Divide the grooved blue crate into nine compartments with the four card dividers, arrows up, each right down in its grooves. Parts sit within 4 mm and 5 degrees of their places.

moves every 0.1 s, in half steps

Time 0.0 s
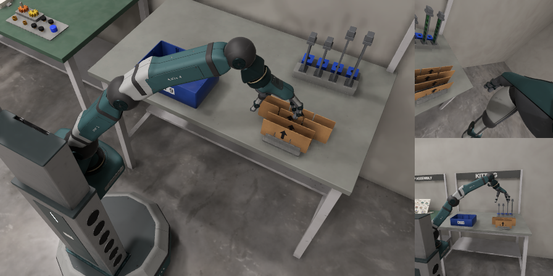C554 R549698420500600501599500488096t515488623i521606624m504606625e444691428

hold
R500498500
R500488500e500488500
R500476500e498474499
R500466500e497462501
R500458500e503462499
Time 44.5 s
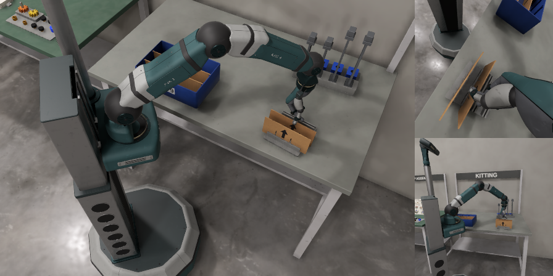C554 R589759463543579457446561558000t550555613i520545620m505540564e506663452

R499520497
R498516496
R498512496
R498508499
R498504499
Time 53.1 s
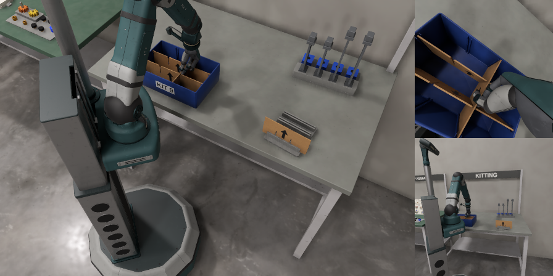C554 R478765525461579453551561561000t537554615i521543619m505540564e460641477

hold
hold
Rt507485506i500499500
Rt506479507i500501500
Rt506478507i500501500
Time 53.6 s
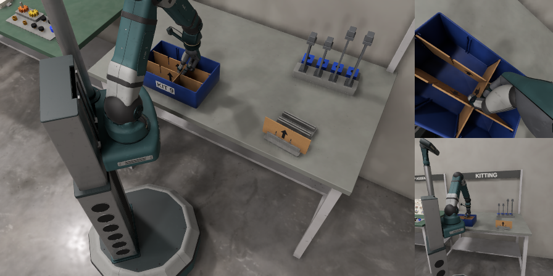C554 R479765525461579453551561561000t543539621i521543619m505540564e460641477

Rt509489501
Rt506505498
Rt505514495i500501501
Rt505517492i500502501
Rt505508496i500501501
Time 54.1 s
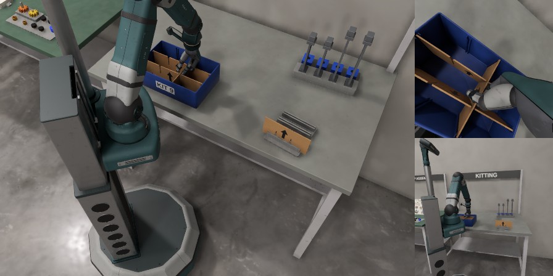C554 R479765525461579453551561561000t552549615i521544619m505540564e460641477

Rt501501499
Rt499497502
Rt497498502
Rt497499502
R500498500
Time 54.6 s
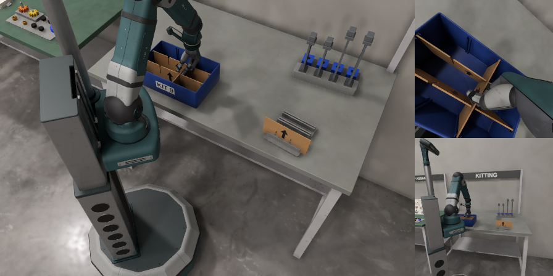C554 R479765525461579453551561561000t550547618i521545620m505540564e460641477

R501488498
R505476496t499500500
R508466493500498500500t499500500
R513458489500494500500
R537460475500484500500
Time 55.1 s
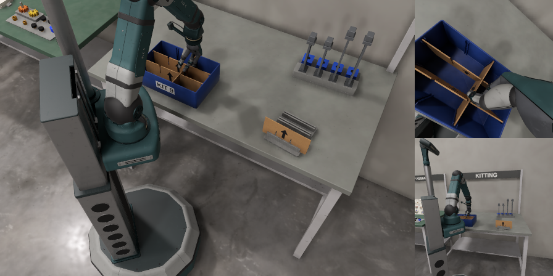C554 R481758524462580453550560562000t549547618i521545620m505540564e458638472

R562468457500474500500
R579476446500468500500
R587482441500464500500
R588488440500462500500
R588490440500462500500
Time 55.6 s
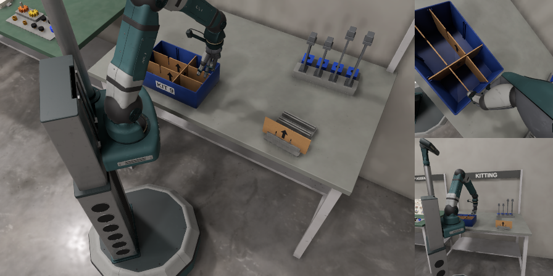C554 R501752510478580444530560574000t549547618i521545620m505540564e464636464

R587492437500462500500
R587494437500462500500
R589496438500462500500
R589498438499462502500
R589498438500460500500
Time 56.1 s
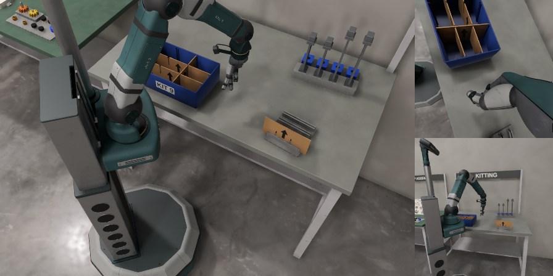C554 R528751491500580440499560580000t549547618i521545620m505540564e473638460

R589500438500460500500
R589500438500462500500
R589502438500462500500
R587504437501462498500
R588504435501462498500
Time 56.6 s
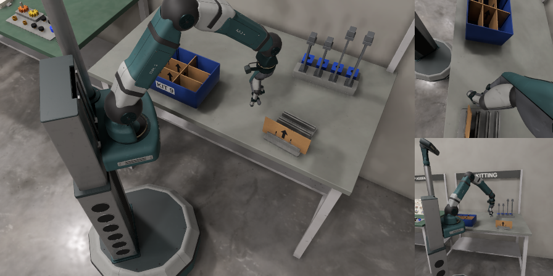C554 R551751476520580443474560575000t549547618i521545620m505540564e484643455

R590506436501462498500
R590508436501462498500i500501500
R586512439501464498500
R578516444501466498500
R559518458501474498500
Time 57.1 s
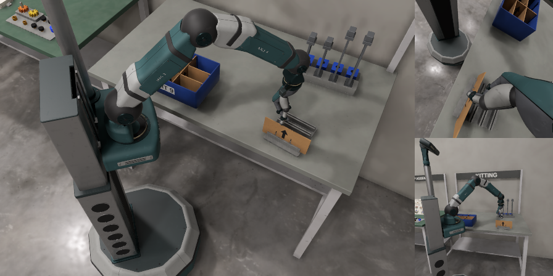C554 R576754458539580454449560561000t549547618i521545620m505540564e496651449

R536518473501484498500
R516512488501492498500
R504504498
hold
hold
R501510503501500498500
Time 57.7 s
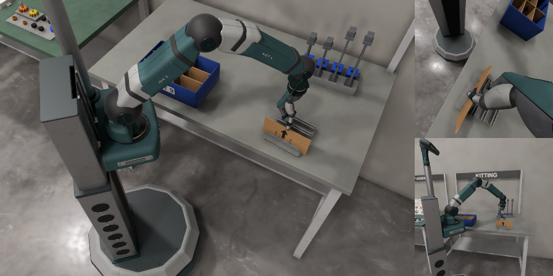C554 R579756455542579456446561559000t549547618i521546620m505540564e500654448

R502520504
R501524503
R500522500
R500520500
R500516500
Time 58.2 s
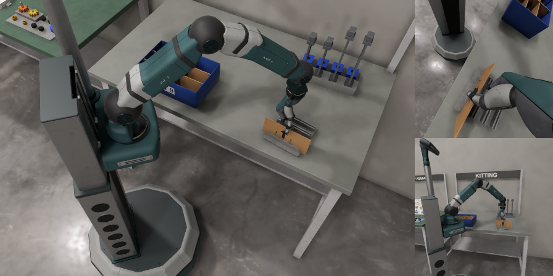C554 R580762456543579456447561559000t549547618i521546620m505540564e502656449

R500512500
R500508500
R500504500
hold
hold
Rt486514495
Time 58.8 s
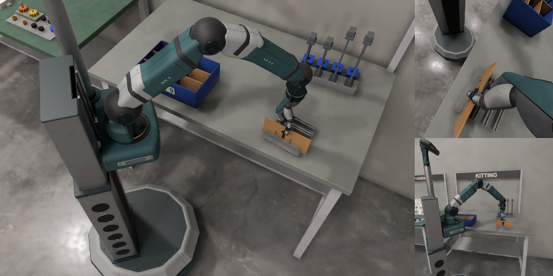C554 R580764456543579456447561559000t549547618i521546620m505540564e502657449

hold
Rt488512495
Rt488511494i500499500
Rt489512493i500498499
Rt489513492
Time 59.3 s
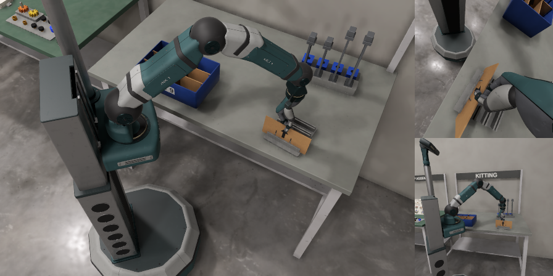C554 R580763456543579456447561559000t536558614i521547620m505540564e502657449

R500502500500500500500i499496498
Rt491509495i500497498
hold
hold
R500488500
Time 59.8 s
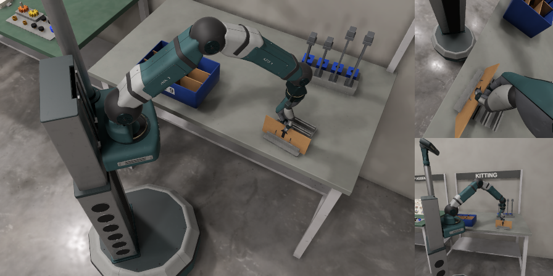C554 R580763456543579457446561558000t536559613i520547620m505540564e502657449

R500470500
R500444500
R500424500
R500414500
R494416503500498500500
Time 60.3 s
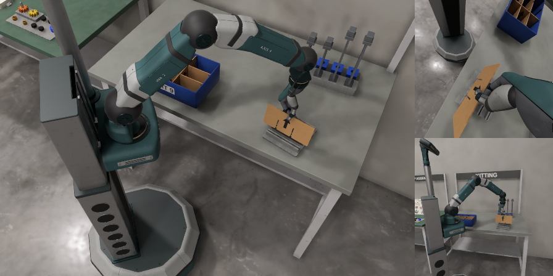C554 R580746456543579457447561558000t536560612i521548620m505540564e497651448

R472430521499488502500
R445444540499480502500
R425460554499472502500
R412470560499468502500
R410480564499466502500
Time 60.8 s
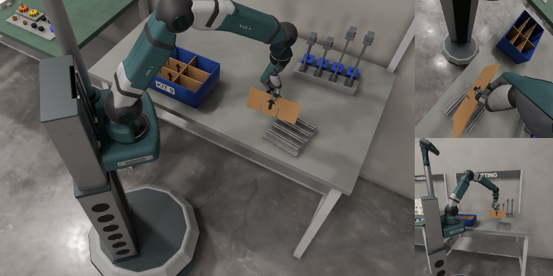C554 R562733469552579467434561544000t536560612i521548620m505540564e481640449

R410484564499466502500
R408488565499466502500
R408490565499466502500
R408492565499466502500
R409494566499466502500
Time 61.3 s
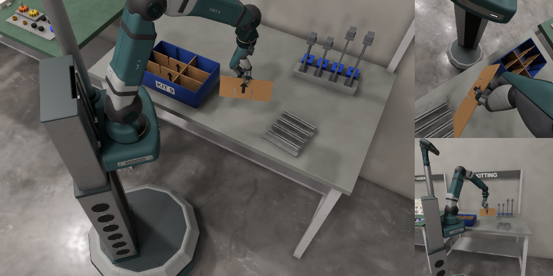C554 R540730485558579483424561524000t536560612i521548620m505540564e464632450

R409496566499464502500
R409498566499464502500
R409500566499466502500
R409500566499466502500
R409502566500464500500
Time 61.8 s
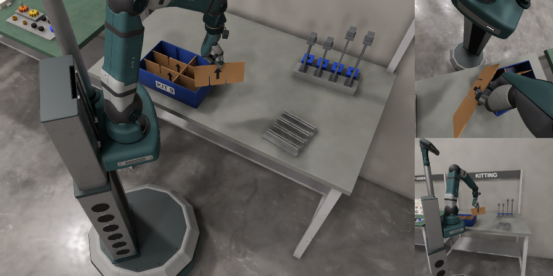C554 R513729506560580504420560495000t536560612i521548620m505540564e453629450

R409504566500464500500
R411502567500466500500
R411504567500466500500
R411506567500464500500
R409508566500464500500
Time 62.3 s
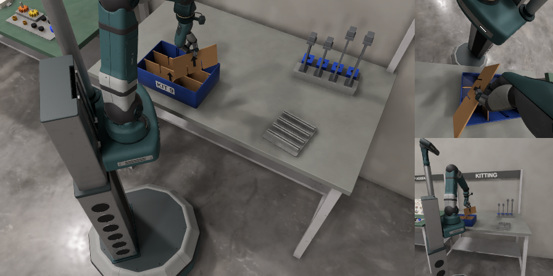C554 R489730524556580523426560470000t536560612i521548620m505540564e447629453

R411508567500464500500
R411510567500464500500
R411514567500466500500
R412516565500466500500
R415520564500466500500
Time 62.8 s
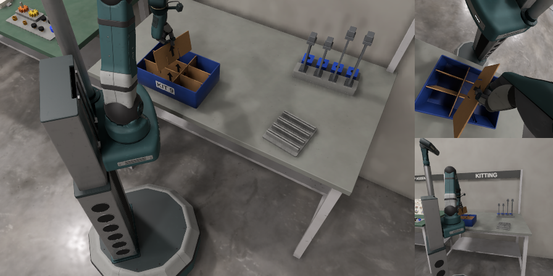C554 R465734542546580538439560448000t536560612i521548620m505540564e444631462

R422526559502468501500
R442528545503476499500
R465526528502486501500
R486516513500492500500
R495506504
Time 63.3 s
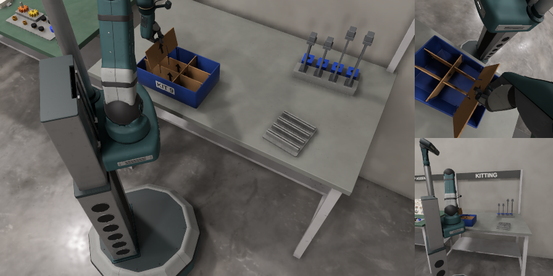C554 R454739551539580545448560439000t536560612i521548620m505540564e441635471

hold
hold
R501508498502496501500
R501516498503492499500
R501516498
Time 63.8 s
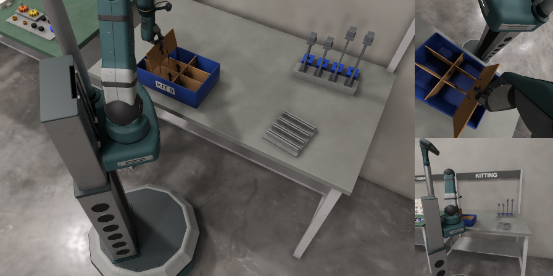C554 R454741551538579547450561439000t536560612i521548620m505540564e441635471

R500514500
R500514500
R500514500
R501512498
R504512498
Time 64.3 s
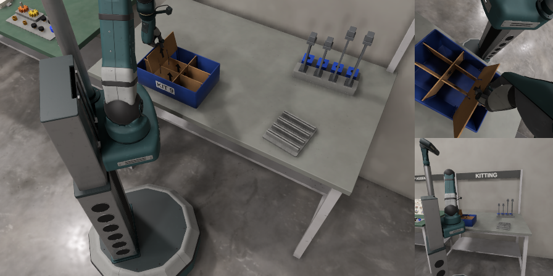C554 R454745551538579548450561438000t536560612i521548620m505540564e441636473

R507512495500498500500
R510512494
R511514493500498500500
R512516491500498500500
R512520491500498500500
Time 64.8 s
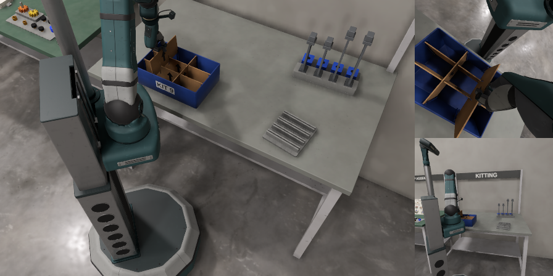C554 R457749549537579548451561438000t536560612i521548620m505540564e442636474

R510522494500498500500
R507530495500498500500
R505538496
R503542499
R500542500
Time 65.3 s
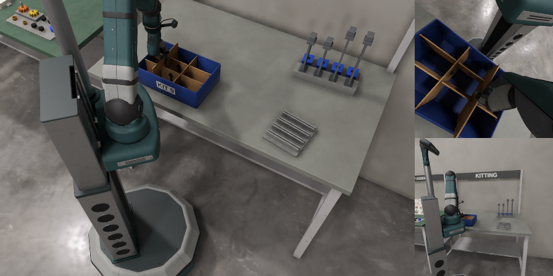C554 R458757548537579549452561437000t537560612i520547620m505540564e443638478

R497538501
R496534502
R496524502
R496514502
hold
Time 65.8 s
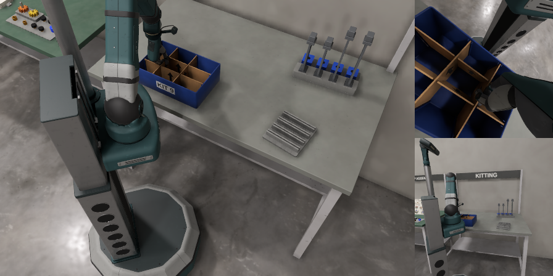C554 R457765549536579549452561437000t537560612i520547620m505540564e443642483

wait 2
Rt506481508i500498500
Rt506479509
Rt504479509
Rt507483504
Rt510496499
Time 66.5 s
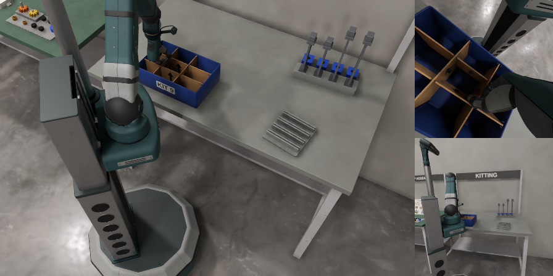C554 R457765549536579549452561437000t543540621i520545620m505540564e443642483

Rt513503496
Rt513512492
Rt513511491
Rt508507494
hold
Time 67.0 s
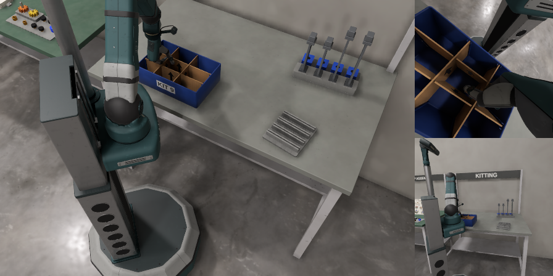C554 R457765549536579549452561437000t562548613i520545620m505540564e443642483

hold
R497490501
R496478502
R497458501t499500500
R500438496
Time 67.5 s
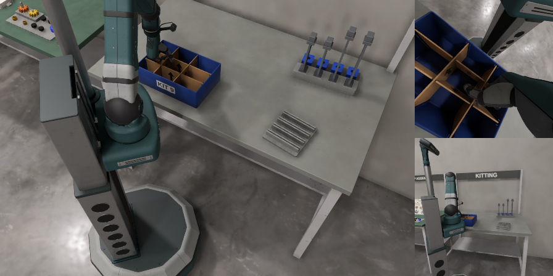C554 R456760549536579549452561437000t564549611i520545620m505540564e443640480

R499418481
R498410464
R493416443
R490428425
R487446414
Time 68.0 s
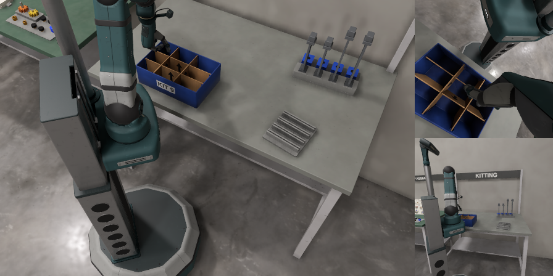C554 R455740540536579549452561437000t563549611i520545620m505540564e440630459

R488462412
R490478430
R493488452
R495496476
hold
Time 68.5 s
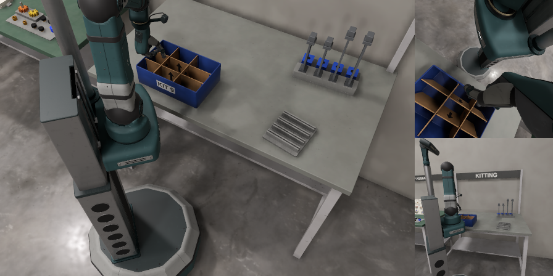C554 R453732522536579549452561437000t563549611i520545620m505540564e439627441

hold
hold
R501500498
hold
hold
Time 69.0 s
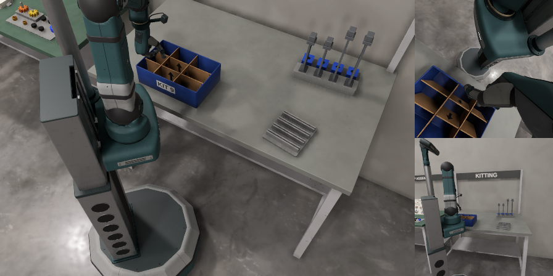C554 R453733522536579549452561437000t563549611i520545620m505540564e439627441

hold
hold
hold
hold
hold
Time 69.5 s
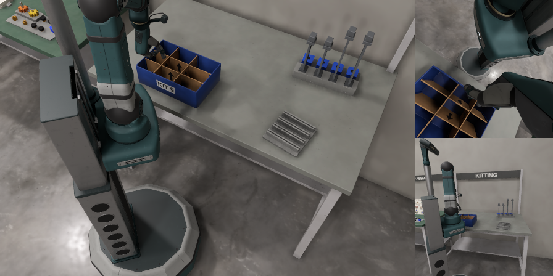C554 R453733522536579549452561437000t563549611i520545620m505540564e439627441

done
